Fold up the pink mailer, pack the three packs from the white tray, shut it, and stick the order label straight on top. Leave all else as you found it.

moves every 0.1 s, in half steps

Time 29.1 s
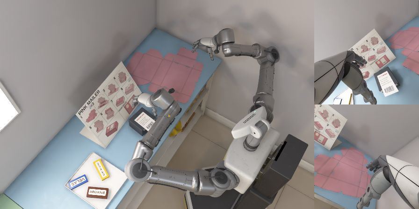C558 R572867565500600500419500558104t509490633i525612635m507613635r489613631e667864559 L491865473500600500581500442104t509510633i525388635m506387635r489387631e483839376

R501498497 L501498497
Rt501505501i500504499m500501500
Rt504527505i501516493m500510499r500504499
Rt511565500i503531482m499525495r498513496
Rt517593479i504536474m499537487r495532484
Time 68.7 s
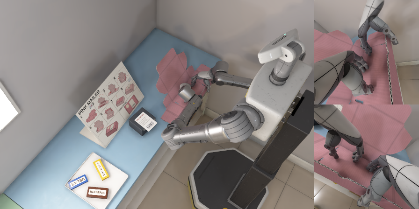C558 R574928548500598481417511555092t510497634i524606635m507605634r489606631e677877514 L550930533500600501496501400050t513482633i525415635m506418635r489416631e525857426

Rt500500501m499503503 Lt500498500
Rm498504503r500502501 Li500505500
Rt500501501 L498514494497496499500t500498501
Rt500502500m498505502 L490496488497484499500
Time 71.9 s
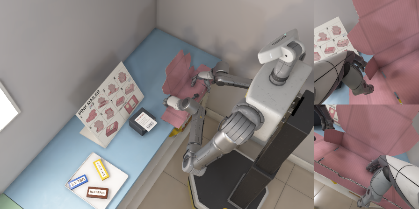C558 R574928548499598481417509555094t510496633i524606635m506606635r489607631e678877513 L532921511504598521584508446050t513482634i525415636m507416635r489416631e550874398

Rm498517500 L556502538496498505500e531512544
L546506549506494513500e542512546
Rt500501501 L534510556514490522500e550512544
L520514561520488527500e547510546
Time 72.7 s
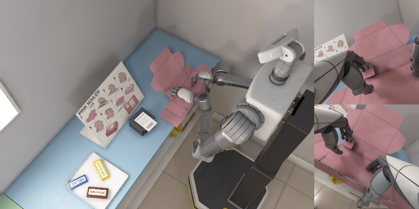C558 R574928548498598482417509555098t509495634i524606635m507613634r489607631e678877513 L539924532474589536583540462049t513482634i525418635m507416635r489416631e564877417

Rt500514502i500493501m500493501 L493502504i500499500
Rt500520502i500489502m500491502 L503490479492504488500i500498500
Rt500514501i500493501 L509480458483510478500
Rt499505500i500498500m499493502r500498500 L503476446480512473500e479502449
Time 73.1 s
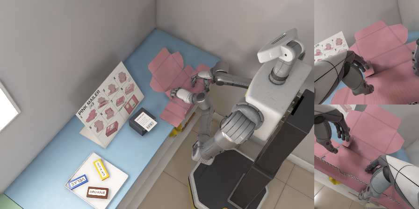C558 R574928549498598481417509555076t512511636i524596637m508610634r489602631e677877513 L540922526485594531585529455049t513482634i525416635m507416635r489416631e563877413

Rt498497499i500502499m499494502 L492476448481512474500i500499500
Rt498495499i500503499r500498500 L481468467485510481500
Rt498495499i500503499m499494502r500498500 L476458489490506488500i499500500
Rt499496499 L474454500493502493500
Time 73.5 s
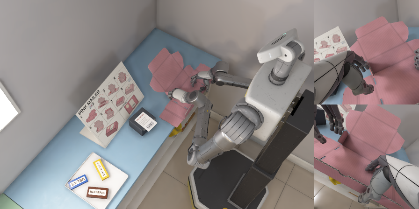C558 R574928549498598481417509555084t511504635i524599636m507610633r489600631e677877513 L536915520498597523585514449050t513482634i525416635m507416635r489416631e557876407

Rt499497499i500502499m499495502 L482458498495502496500i500501500
L513474465496502505500e496500476
Rt499499500i500502500 L550492430494500513500e523510444
L571502411495498518500e544514428
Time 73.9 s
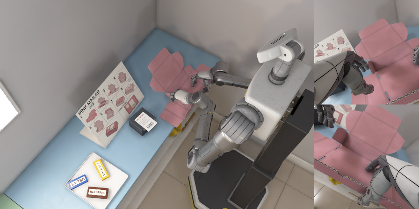C558 R574928549498598481417509555090t510500634i524602635m507610633r489599631e678877513 L541911511494598520584516448049t513482634i525417635m507416635r489416631e557877402

Rt500499500 L577504409495498518500e550512427
L575504410495498518500e548506428
L572508413495498518500e548502431
L562520424495498515500e542498437
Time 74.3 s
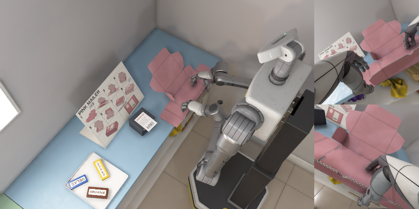C558 R574928549498598481417509555092t510498634i524602636m507611633r489599631e677877513 L556911493481597517582525448049t513482634i525417635m507416635r489416631e567878387

L551534438496500512500e534498449
L528554465e517498472
L506562491e503500493
L486542512496500498500e493500512
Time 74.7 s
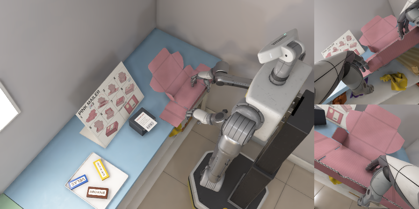C558 R574928549498598481417509555092t510498634i524602636m507611633r489599631e677877513 L560922487477596515581528448049t513482634i525417635m507416635r489416631e571878381

L474514522497500495500e486502523
L468498528497500495500e481502526
L469496532496500493500e482502531
L472496545495500492500i500499500e485502546
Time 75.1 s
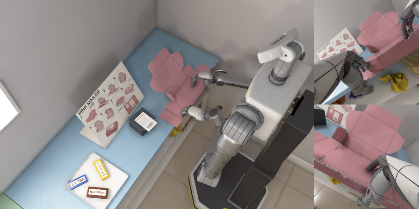C558 R574928549499598481417509555092t510498634i524602636m507611633r489599631e677877513 L553922493481597512582523447049t513482634i525417635m507416635r489416631e568878386

L478496557493500490500e487504561
L490496566493500490500e494506571
L508496567493500490500e504504572
L524494558492500488500e514502569
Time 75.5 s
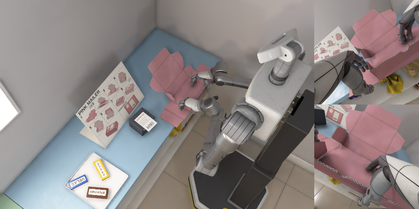C558 R574928549499598481417509555091t510498634i524602636m507610633r489599631e677877513 L553922506488599507583514446049t513482634i524417635m507416635r489416631e567879400

L537492550492500488500i501498500e522502562
L547494536492500488500e527502549
L553494523492500488500e530502538
L550494511493500490500
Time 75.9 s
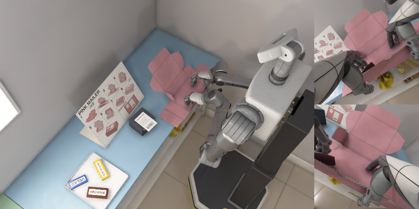C558 R574928549498598481417509555092t510498634i524602636m507610633r489599631e677877513 L563921512497600502584504446051t513482634i525414635m507416635r489416631e572879410

L543496500495500492500i500501500
L527498497i500502500
L505498497
L478496500503502505500i500504500
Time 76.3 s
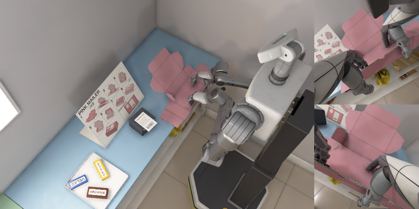C558 R574928549498598481417509555093t510497633i524602636m507610633r489599631e678877513 L567920512499600500584501446051t513482634i525414636m507416635r489416631e575880412

L454494499505502508500
L443492489508500512500i500503500
L448486479508500512500
L462462475507500510500i499500500e471498471
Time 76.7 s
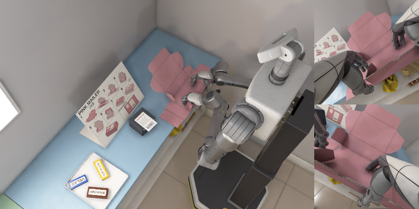C558 R574928549498598481417509555092t510497633i524602636m507610633r489599631e678877513 L556918510491600505583510446049t513482634i525417636m507416635r489416631e570879408

L475442476506502506500i500499500e474496474
L483456466510512505500i500499500e468494447
L487488454512522504500
L492502462511518502500
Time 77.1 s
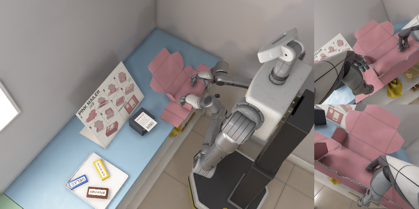C558 R574928549498598481417509555092t510498633i524602636m507610633r489599631e678877513 L552911503489599513577517439050t513482634i525417636m507416635r489416631e563878397

hold
hold
hold
hold
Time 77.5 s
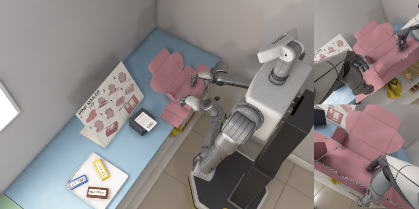C558 R574928549498598481417509555092t510498633i524602636m507610633r489599631e678877513 L552911502489598515576518438050t513482634i525417636m507416635r489416631e562878393

hold
L498502501
hold
hold
hold
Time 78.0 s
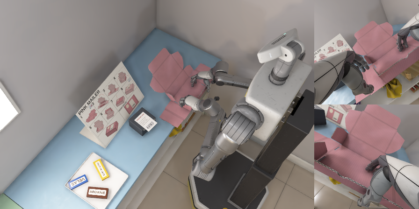C558 R574928549499598481417509555092t510498633i524602636m507610633r489599631e678877513 L552911502489598515577518438050t513482634i525417636m507416635r489416631e562878393

L495504477507512503500
L491506453514524503500
L486508438518530502500
L486508438519532504500e448456391
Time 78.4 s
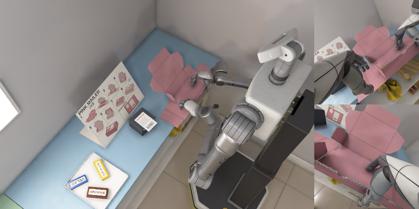C558 R574928549499598481417509555092t510498633i524602636m507610633r489599631e678877513 L551912495490597524567524430050t513482634i525417636m507416635r489416631e556874379

L487510439519532504500e451450396
L488510441519532504500e463448403
L488508441521532503500
L487508444518530502500
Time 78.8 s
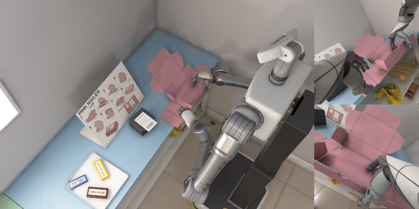C558 R574928549499598481417509555092t510498633i524602636m507610633r489599631e678877513 L548913484494592539549537421050t513482634i525417636m507416635r489416631e548864359

L494508461510520501500
hold
hold
hold
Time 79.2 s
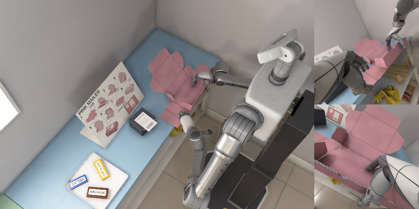C558 R574928549499598481417509555092t510498633i524602636m507610633r489599631e678877513 L547914479497590543542541419050t513482634i525417636m507416635r489416631e548860353

hold
Le539514494
Le579526489
Le595530493
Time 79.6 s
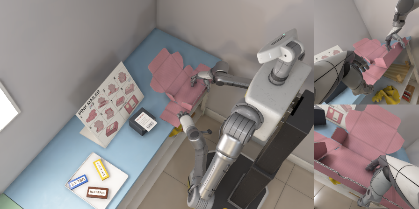C558 R574928549499598481417509555092t510498633i524602636m507610633r489599631e678877513 L547914479497590543542540419050t513482634i525417636m507416635r489416631e556863352

Le592526498
Le588524503
Le584522508
Le581518511
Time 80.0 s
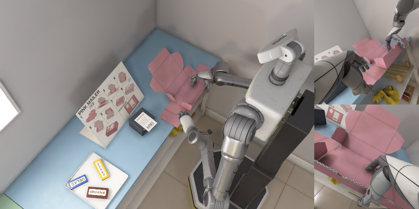C558 R574928549499598481417509555092t510498633i524602636m507610633r489599631e678877513 L547914479498590543542540419050t513482634i525417636m507416635r489416631e573868352

Le577516516
Le577514519
Le559510517
L500500500
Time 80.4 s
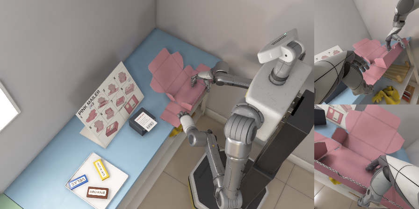C558 R574928549499598481417509555092t510498633i524602636m507610633r489599631e677877513 L547914479497590544542541419050t513482634i525417636m507416635r489416631e587870356

hold
hold
hold
Le507502503
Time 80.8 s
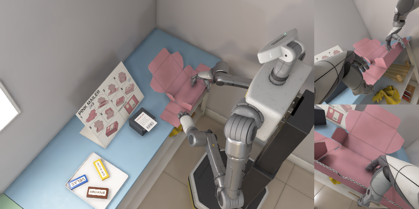C558 R574928549499598481417509555092t510498633i524602636m507610633r489599631e677877513 L547914479497590543542541419050t513482634i525417636m507416635r489416631e588870356

Le528504510
Le552508521
Le565508530
Le569508536
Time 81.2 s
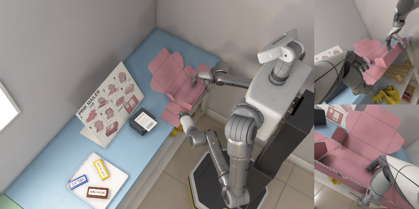C558 R574928549498598481417509555092t510498633i524602636m507610633r489599631e678877513 L547914479497590544542541419050t513482634i525417636m507416635r489416631e597872360

Le571506542
Le572504548
Le574502555
Le575498563
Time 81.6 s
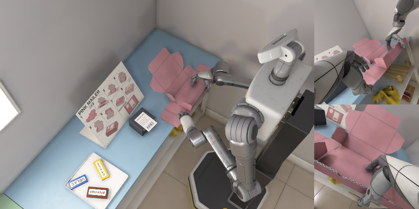C558 R574928549499598481417509555092t510498633i524602636m507610633r489599631e677877513 L547914479497590544542541419050t513482634i525417636m507416635r489416631e611872369

Le574496573
L500502500500500500500t500501500i500499500m500499500r500499500e572492577
Ri500501500r500501500 L504522495509496506500t499504500i500496500m500496500r500496500e539490523
Rt500500501i500502500r500504500 L510550489519492514500t499507500i500492500m500492500r500492500e491490446
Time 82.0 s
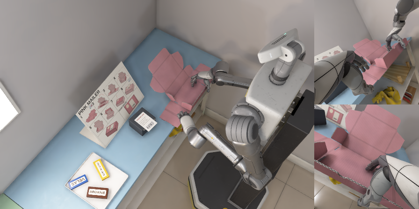C558 R574928549498598481417509555092t510498633i525602636m507610633r489599631e677877513 L548916479495589546542544420052t513483634i525415636m507415635r489414631e624871380

Rr500505500 L511568481524490518500t498510500i500490500m500490500r500490500e451492403
Rr500506500 L512574478526488519500t498511499i500489500m500489500r500489500
Rt500501500i500501500m499495503 L513574480528488517500t498511499i500489500m500489500r500490500
Rt500507501i500497501m500493503r500498500 L511576481526486519500t498511500i500489500m500489500r500490500
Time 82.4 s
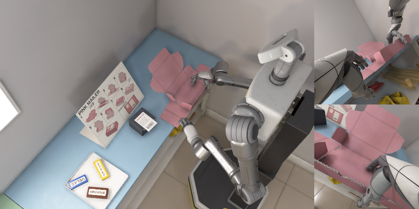C558 R574928549499598481417509555095t510496634i525604636m507611633r489605631e677877513 L550930476480577561541563434078t511496634i525401636m507401635r489401631e610870362

Rt500514501i500493501m499491502r500496500 L509576480523484516500t498511500i500490500m500490500r500490500
Rt500520501i500489501m499490502 L506576487518482512500t499507500
Rt500514501i500493500 L505570497510482508500
Rt499506500m500489503r500497500 L503562505502480503500
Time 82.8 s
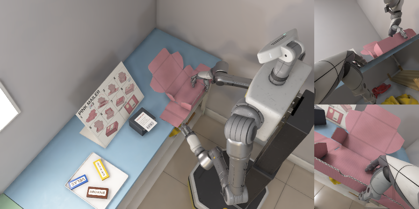C558 R574928549499598481417509555075t512511635i525594637m507610633r489601631e677877513 L551945473465566566542574448099t509507634i525391636m507392635r489391632e595873363

Rt499500499i500500499m500489502r500495500 L498546511500476500500
Rt499498499i500502499m500490502 L490528514499474498500
Rt499497499m499489502r500496500 L482512516497474499500e532510546
Ri500501500m499488503r500496500 L480502518497476499500
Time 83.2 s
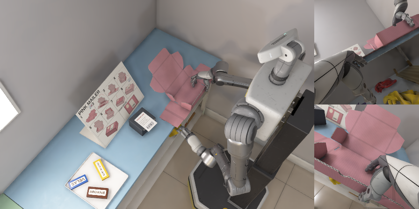C558 R574928549498598481417509555078t512508634i525596636m507609633r489596631e677877513 L548952475454566559550574456099t509507634i525391636m507392635r489391631e601876375

L484496513498482501500
Rt500499500m499489502
L500500500
Ri500501500
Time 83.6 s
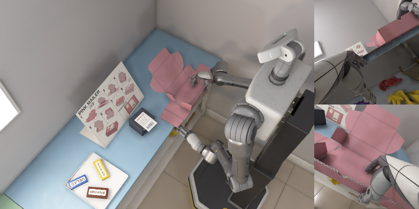C558 R574928549498598481417509555081t511505634i525596636m507609633r489593631e677877513 L546951477449566555553574460099t509507634i525391636m507392635r489391631e604877378

Rt500499500 L500498500m499501500
L496484498503506501500t501496500i500504500m499504500r500504500
L491466497507514503500t501493500i500507500m500508500r500507500
L486452500509518506500t502490500i500509500m500510500r500510500
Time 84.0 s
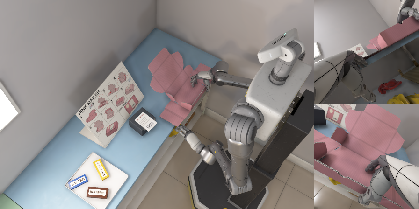C558 R574928549498598481417509555083t511504634i525596636m507609633r489593631e677877513 L545947477452564560550576459087t510501634i525397636m507398635r489397631e602876375

L484448505509522506500t502490500i500510500m500510500r500511500
L489444512507524503500t502490500i500510500m500510500r500511500
L491444520504526499500t502490500i500510500m500510500r500511500
L493444526503528498500t502490500i500510500m500510500r500511500
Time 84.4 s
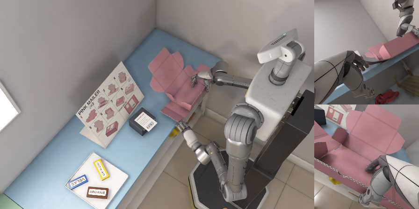C558 R574928549499598481417509555083t511504634i525596636m507610633r489593631e677877513 L543935480462561570541579454060t512488634i525410636m506413635r489411631e595874366

L492444532502528499500t502490500i500510500m500505500r500506500
L495444539499528498500t501497500i500504500m500504500r500505500
L496444545496530498500t500497500i500504499m500502500r500504500
L497446550491528497500t500497500
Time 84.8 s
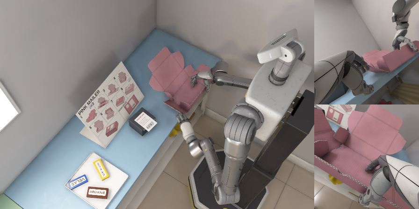C558 R574928549499598481417509555083t511504634i525596636m507610633r489593631e677877513 L543924488478562575532577445046t513482634i525420635m506419635r489418632e586873362

L497448554484524498500t500495499i500504499m500502499
L499454558481522500500t501486498i499507499m500504499
L499458558479522501500t500499500i500497501m500499500
L498464559479522501500i500494501m500499501
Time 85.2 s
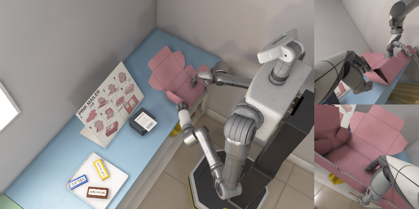C558 R574928549499598481417509555083t511503634i525596636m507609633r489593631e677877513 L543915500490572568521569431036t515475633i524424635m506420635r489419632e589876370

L498470556478522503500i501492501m500498501e508518571
L502476554475524502500i501494501e494516571
L506480549473524503500t500501500e467512560
L510488544473524506500i501495501e437508543
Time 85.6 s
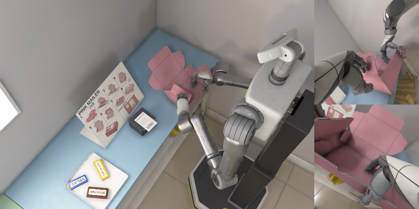C558 R574928549499598481417509555083t511503634i525596636m507609633r489593631e677877513 L544911510498583556507556417041t514479634i524422635m506419635r489419632e586879383

L512496540474526507500e419502536
L513506535474526507500i501493501e417498537
L511512531471526507500
L510518527471526507500
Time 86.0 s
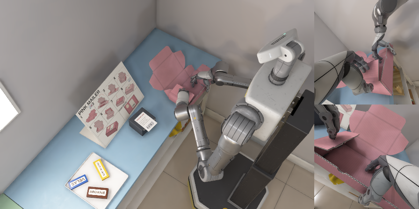C558 R574928549499598481417509555083t511503634i525596636m507609633r489593631e677877513 L546912516502592538488538408044t514479634i525418636m506419635r489419632e570879391

L508520523472526509500i501497500
L503516512483518506500
L501510502492508503500i501498500
L499508496i501500500
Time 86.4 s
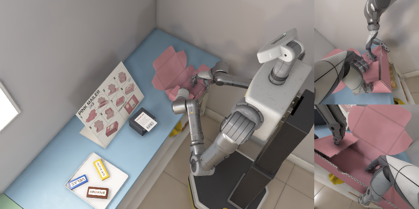C558 R574928549499598481417509555083t511503634i525596636m507609633r489593631e677877513 L546914517502596529477529407045t514479634i525415636m506420635r489419632e561878397

Li500502500m500499501
Li500503500
Li500504500
R508520495 Li499505499
R512510492 Li499506499
R517498489 Li499506499
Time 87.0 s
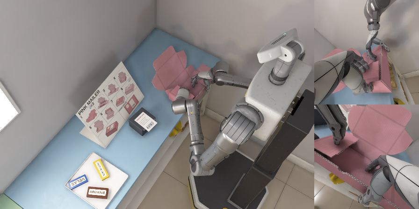C558 R574928548500598480417511555081t511504634i525596636m507606634r489593631e678877513 L546914518503596529477529407044t514479634i525416635m506420635r489419632e560878397

R517468486t499495500i500508500m499496502r500513500 Li499506500
R512436490t499496500i500506499m500498501r500510500 Lm501498502
R506414494t499495500i500506500m500504501r500510500 Li499506500
R499410498499500498500i500502500m500502500 Li500507499
